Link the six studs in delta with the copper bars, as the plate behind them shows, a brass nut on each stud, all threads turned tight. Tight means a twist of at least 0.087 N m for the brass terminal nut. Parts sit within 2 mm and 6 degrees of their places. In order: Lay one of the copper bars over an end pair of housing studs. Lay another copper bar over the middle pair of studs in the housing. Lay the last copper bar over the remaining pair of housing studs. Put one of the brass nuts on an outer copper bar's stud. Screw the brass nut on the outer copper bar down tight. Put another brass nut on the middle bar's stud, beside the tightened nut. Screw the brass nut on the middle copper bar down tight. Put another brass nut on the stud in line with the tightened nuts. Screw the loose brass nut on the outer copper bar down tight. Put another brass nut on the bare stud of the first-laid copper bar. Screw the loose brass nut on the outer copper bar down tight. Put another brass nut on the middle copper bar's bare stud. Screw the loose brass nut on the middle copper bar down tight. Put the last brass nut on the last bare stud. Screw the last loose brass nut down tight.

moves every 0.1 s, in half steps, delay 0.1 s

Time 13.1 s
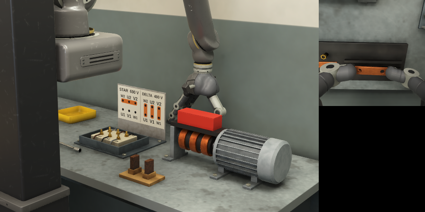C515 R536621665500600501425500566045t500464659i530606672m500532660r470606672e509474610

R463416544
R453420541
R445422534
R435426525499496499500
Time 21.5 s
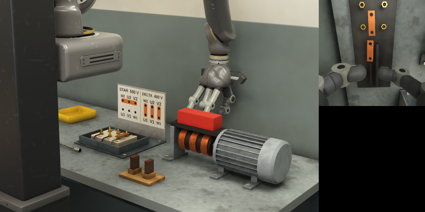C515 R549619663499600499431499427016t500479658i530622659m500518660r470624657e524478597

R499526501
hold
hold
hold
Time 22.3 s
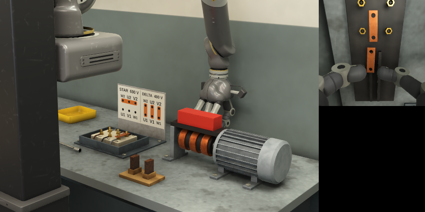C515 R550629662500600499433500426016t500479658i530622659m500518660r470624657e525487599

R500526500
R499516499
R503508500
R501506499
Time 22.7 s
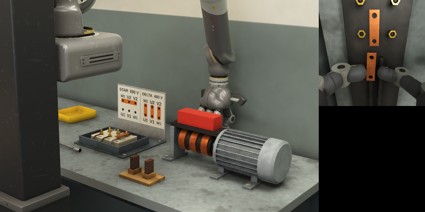C515 R550634662500600499433500426016t500479658i530622659m500518660r470624657e525492601

R500504500501498501500
hold
R500500500500500500500
Rt500504500i500503497m500496500
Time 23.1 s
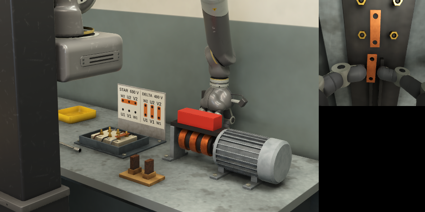C515 R550635662500600500434500425016t500479658i530622659m500518660r470624657e526493600

Rt500505500m500495500
Rt500505500m500495500
Rt500504500i500503497m500495500
Rt500499500m500499500
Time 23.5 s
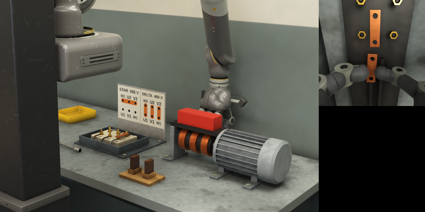C515 R550635662500600500433500425008t500483658i530621660m500514660r470624657e526493600

Rt500500499i500502498m500497498r500499501
R500500500t500502498i500498501m500495497r500493506
R500494500i500495504
R500488500t500503498i500495504m500495498r500492506
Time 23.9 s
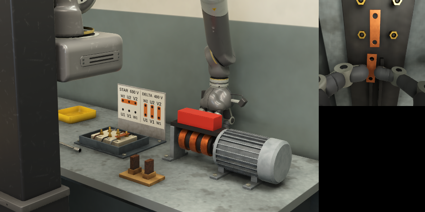C515 R550635662500600500433500425008t500483658i530617663m500514660r470621660e526493600

R500484500i500497502r500492506
R500482500i500499501r500492506
R500478500r500492505
R499478499i500501499r500492505
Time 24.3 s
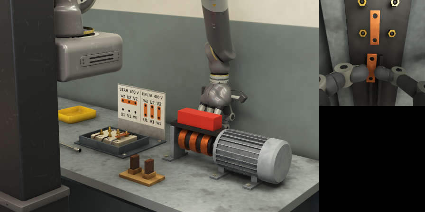C515 R550631662500600500433500425008t500483658i530610669m500514660r470611668e526490600

R499488499r500493504
Rr500493504
hold
hold
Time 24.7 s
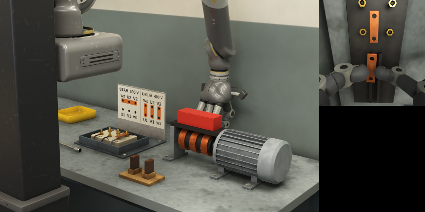C515 R550629662500600500433500425008t500483658i530607671m500514660r470602673e526488599

R500470500
R501438499
R498414496
R495402493500502500500
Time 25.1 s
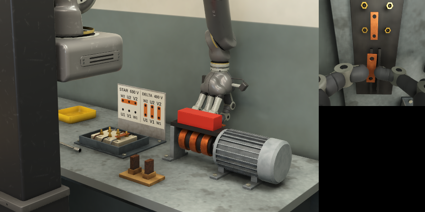C515 R550620662500600500433500425008t500483658i530606671m500514660r470600674e525482598

R494396492500504500500
R491394489499508501500
R485396487499514501500
R478398486499518501500
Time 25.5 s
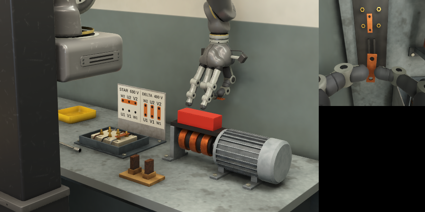C515 R548597660500600500430501429008t500483658i530606671m500514660r470600674e521465591

R471400485499522501500
R464402483499528501500
R454406483499532501500
R447412482499534501500
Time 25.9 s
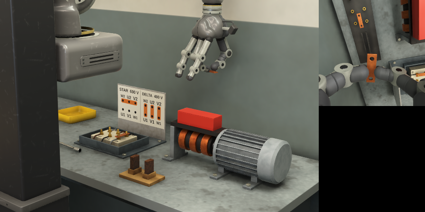C515 R541574657500600501418501443008t500483658i530606671m500514660r470600674e513448584

R435420482497536500500
R426426484497540500500
R417436485499542501500
R412446488499542501500
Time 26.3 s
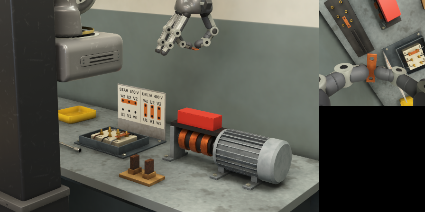C515 R526557653501600500405501470008t500483658i530606671m500514660r470600674e499433578

R406460491499542501500
R399472493499542501500
R396490496499542501500
R397508498500542500500
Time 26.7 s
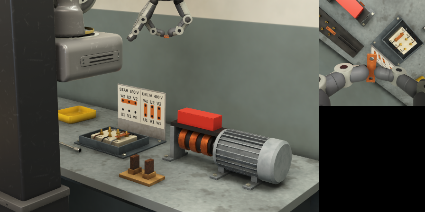C515 R504549651501600500400501503008t500483658i530606671m500514660r470600674e484424574

R401528502499540501500
R407544508499540501500
R418562510499538501500
R430574512501534501500
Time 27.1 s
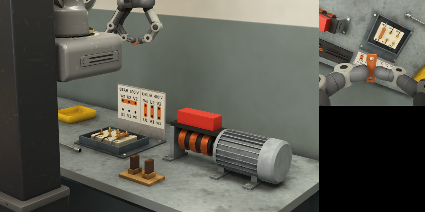C515 R483556653501600499406501534008t500483658i530606671m500514660r470600674e476422577

R444586511501532501500
R454592512501528501500
R464598513501524501500
R474600511501520501500
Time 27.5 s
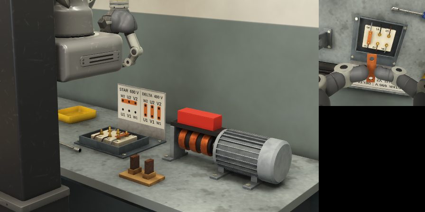C515 R470576655500600499416501555008t500483658i530606671m500514660r470600674e475429591

R482602511501514499500t500503499m500494497
R488602511501510499500
R492604509
R496604507
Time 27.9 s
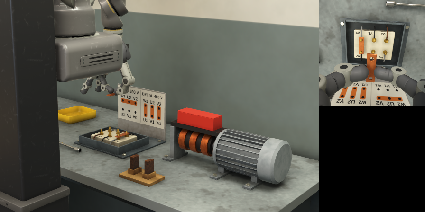C515 R466599658500600498423501564007t500483658i530606671m500513660r470600674e473442608

R499598504
R500588503
R503570503
R501548501
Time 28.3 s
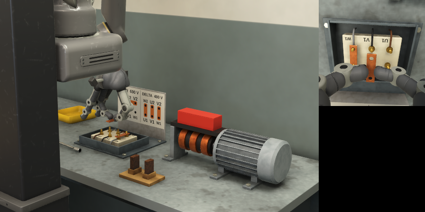C515 R465620659500600498423501563007t500483659i530606671m500513660r470600674e472458621

R501524501
hold
hold
hold
R500504500
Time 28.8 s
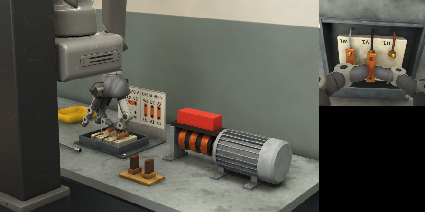C515 R466625659500600499423501563007t500483659i530606671m500513660r470600674e471464624

R500506500
R500506500
R500506500
R500506500
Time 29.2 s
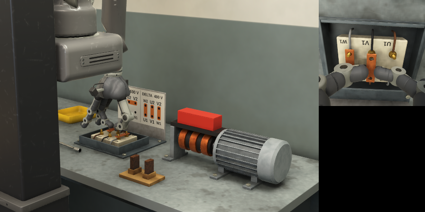C515 R466626659500600499423501563007t500483659i530606671m500513660r470600674e471465625

R500504500
R500502500
R500502500
R500502500
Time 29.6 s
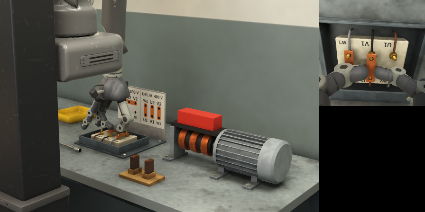C515 R466627659500600499423501563007t500483659i530606671m500513660r470600674e471466625

hold
hold
R500502500
R500506500
R500508500
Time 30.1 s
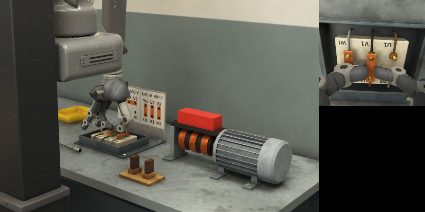C515 R466628659500600499423501563007t500483659i530606671m500513660r470600674e471466626

Ri500503498m500496498
R501502499t500501499i500501499m500499499
Rt500499500i500501500m500501500
Rt500497500m500502500
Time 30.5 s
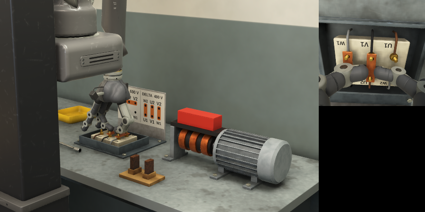C515 R466629659500600499423501563007t500482659i530606672m500513660r470600674e471467626

Ri500502499m500503500
Rt500499500i500509494m500503500r500511494
Ri500512491r500516490
Ri500509493r500516489
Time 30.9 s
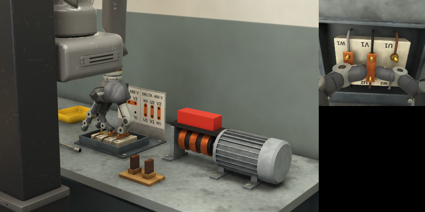C515 R466629659500600499423501563013t500480659i530611668m500516660r470606671e471467626

Ri500505496r500513490
Ri500505496r500509493
Rr500506495
Ri500505496
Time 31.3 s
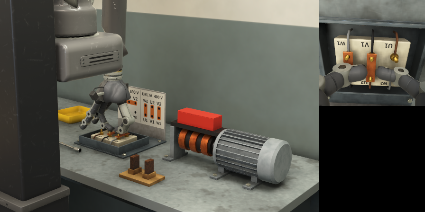C515 R466629659500600499423501563013t500481658i530615666m500517660r470622660e471467626

Ri500505496
R500496500t500499500i500505496m500502500r500503497
R506474500i500505496
R517448499i500505495
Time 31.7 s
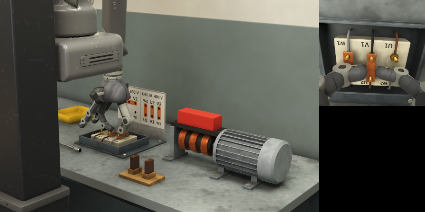C515 R466629659500600499423501563013t500481658i530619662m500517660r470622660e471467626

R541432496501498501500
R562430494500494500500i500504496
R578434495500486500500
R583442494499476501500
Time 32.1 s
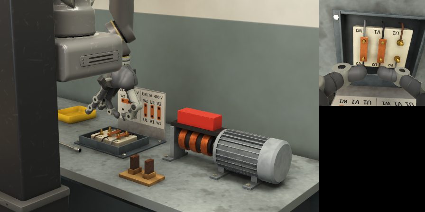C515 R474615658500600500421500562015t500480658i530620661m500519660r470622659e478456618

R589450494499466501500
R595454494500458500500
R595458494500452500500e560486449
R595462494499446499500e557494452
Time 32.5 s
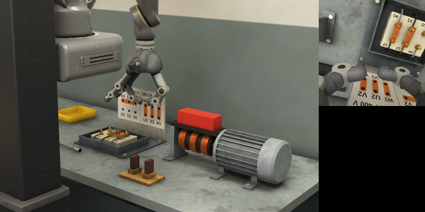C515 R496602656500600500406500535016t500480658i530621660m500519660r470622659e497449602

R597468493499442499500e561500450
R600472493500438500500
R600476493500438500500
R600480493500438500500i500505496
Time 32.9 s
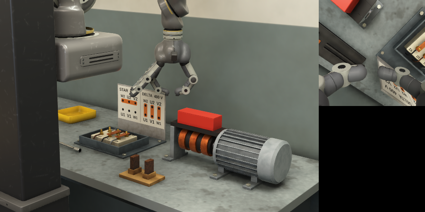C515 R515595655500600500400500496016t500480658i530621660m500519660r470622659e507449593

R600486493500438500500
R602494492500442500500
R602504492500448500500i500501499
R600516493501452499500
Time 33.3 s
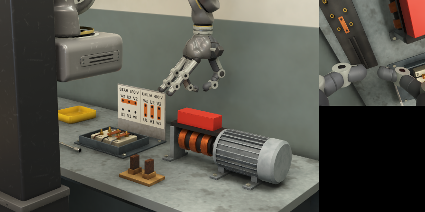C515 R541592652499600500415499447016t500480658i530625657m500519660r470622659e522457582

R592536494501460499500
R580554494501468499500
R562574497501478499500
R542588498501488499500e537584501
